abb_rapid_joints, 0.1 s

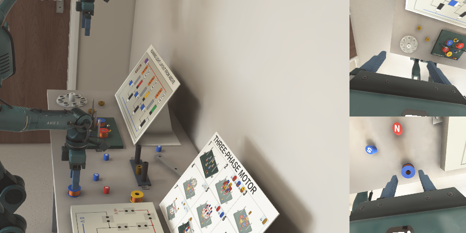R joints 94 86 -110 116 84 -76 31, 346 -406 52, -1 1 -100, -1 -100 -1, 56. L joints 142 54 -127 90 118 -98 28, 448 348 333, 0 0 -100, 0 -100 0, 110. Torso joints 346. Base. Camera 188 -1735 896, 30 86 -41, 95 -27 13
T_ROB_R: MoveAbsJ [94.4,86.3,-110.3,115.8,84.1,-75.9,30.8], vmax, fine, tool0;
T_ROB_R: g_MoveTo 55.9;
T_ROB_L: MoveAbsJ [142.1,54.2,-126.7,89.7,117.8,-98.5,28.0], vmax, fine, tool0;
T_ROB_L: g_MoveTo 110.0;
Set_torso [346.0];
Set_base [0.0,0.0,0.0];

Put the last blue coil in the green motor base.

T_ROB_R: MoveAbsJ [92.1,85.2,-111.5,114.2,82.9,-72.6,30.6], vmax, fine, tool0;
Set_base [-0.1,-0.1,0.0];
